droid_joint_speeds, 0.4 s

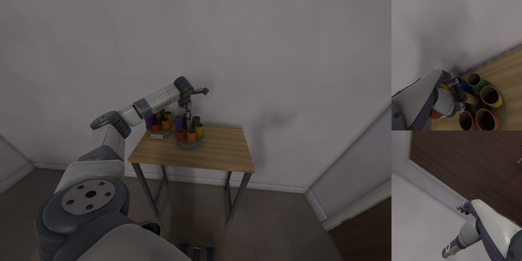R joints 28 36 -13 143 -7 -76 131, 535 -244 413, 88 47 11, 46 -89 5, 96, tips 15 -12 123, 21 106 124, 4 106 125, -13 107 122, -28 104 102. L joints 66 67 -52 87 48 -85 57, 599 531 201, 1 0 -100, -71 -70 0, 36, tips 15 -21 125, 24 -72 125, 7 -72 126, -10 -40 66, -21 -39 59. Torso joints 702. Head 41 37. Camera 115 57 588, 61 52 -60, 65 -76 0

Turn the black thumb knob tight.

[0.01, 0.00, 0.00, 0.01, 0.00, -0.01, 0.00, 0.00, 0.000, 0.000, 0.000, 0.000, 0.000, 0.000, 0.000, 0.000, 0.000, 0.000, 0.000, 0.000, 0.000, 0.000, 0.000, 0.29, -0.60, -0.13, -0.64, -0.52, -1.12, 1.45, 0.62, 0.000, 0.000, 0.000, 0.000, 0.000, 0.000, 0.000, 0.000, 0.000, 0.000, 0.000, 0.000, 0.000, 0.000, 0.000, -0.001, 0.00, 0.00]
